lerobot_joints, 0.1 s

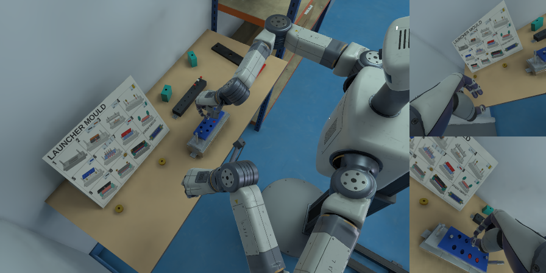R joints 88 18 -93 102 49 -90 96, 563 2 149, 3 1 -100, 98 -17 3, 0, tips 15 37 125, 16 57 126, 6 44 66, -10 41 59, -21 41 54. L joints 72 81 -56 133 69 -83 55, 449 320 243, -1 0 -100, -100 -9 1, 23, tips 14 -28 125, 24 -65 125, 6 -66 126, -10 -40 66, -22 -39 60. Torso joints 669. Base. Camera 324 591 1045, 19 -48 -86, -93 -37 0
{"right_j1.pos": 87.9, "right_j2.pos": 18.1, "right_j3.pos": -92.6, "right_j4.pos": 102.2, "right_j5.pos": 48.7, "right_j6.pos": -89.9, "right_j7.pos": 95.5, "right_grip.pos": 0, "right_thumb_x.pos": 15.3, "right_thumb_y.pos": 36.5, "right_thumb_z.pos": 125.0, "right_index_x.pos": 15.8, "right_index_y.pos": 56.7, "right_index_z.pos": 126.3, "right_middle_x.pos": 6.4, "right_middle_y.pos": 43.9, "right_middle_z.pos": 66.0, "right_ring_x.pos": -10.3, "right_ring_y.pos": 41.2, "right_ring_z.pos": 59.0, "right_little_x.pos": -21.4, "right_little_y.pos": 40.6, "right_little_z.pos": 53.7, "left_j1.pos": 71.9, "left_j2.pos": 80.8, "left_j3.pos": -55.6, "left_j4.pos": 132.8, "left_j5.pos": 68.8, "left_j6.pos": -83.4, "left_j7.pos": 55.3, "left_grip.pos": 24, "left_thumb_x.pos": 14.5, "left_thumb_y.pos": -27.8, "left_thumb_z.pos": 124.6, "left_index_x.pos": 23.7, "left_index_y.pos": -65.0, "left_index_z.pos": 125.0, "left_middle_x.pos": 5.9, "left_middle_y.pos": -65.9, "left_middle_z.pos": 125.7, "left_ring_x.pos": -10.0, "left_ring_y.pos": -39.9, "left_ring_z.pos": 66.0, "left_little_x.pos": -21.5, "left_little_y.pos": -39.1, "left_little_z.pos": 59.5, "t1.pos": 669.3, "forward.pos": 0.0, "left.pos": 0.0, "turn_left.pos": 0.0}

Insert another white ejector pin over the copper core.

{"right_j1.pos": 87.8, "right_j2.pos": 18.1, "right_j3.pos": -92.6, "right_j4.pos": 102.3, "right_j5.pos": 48.6, "right_j6.pos": -89.8, "right_j7.pos": 95.6, "right_grip.pos": 0, "right_thumb_x.pos": 16.0, "right_thumb_y.pos": 45.0, "right_thumb_z.pos": 122.7, "right_index_x.pos": 17.1, "right_index_y.pos": 48.1, "right_index_z.pos": 123.7, "right_middle_x.pos": 6.3, "right_middle_y.pos": 43.8, "right_middle_z.pos": 65.8, "right_ring_x.pos": -10.6, "right_ring_y.pos": 41.5, "right_ring_z.pos": 58.5, "right_little_x.pos": -20.9, "right_little_y.pos": 40.5, "right_little_z.pos": 53.8, "left_j1.pos": 72.0, "left_j2.pos": 80.8, "left_j3.pos": -55.6, "left_j4.pos": 132.8, "left_j5.pos": 68.9, "left_j6.pos": -83.4, "left_j7.pos": 55.3, "left_grip.pos": 24, "left_thumb_x.pos": 14.6, "left_thumb_y.pos": -27.3, "left_thumb_z.pos": 123.8, "left_index_x.pos": 23.8, "left_index_y.pos": -65.0, "left_index_z.pos": 125.0, "left_middle_x.pos": 5.9, "left_middle_y.pos": -66.3, "left_middle_z.pos": 124.9, "left_ring_x.pos": -10.0, "left_ring_y.pos": -39.9, "left_ring_z.pos": 65.8, "left_little_x.pos": -21.1, "left_little_y.pos": -39.2, "left_little_z.pos": 58.9, "t1.pos": 669.1, "forward.pos": 0.1, "left.pos": 0.0, "turn_left.pos": 0.0}
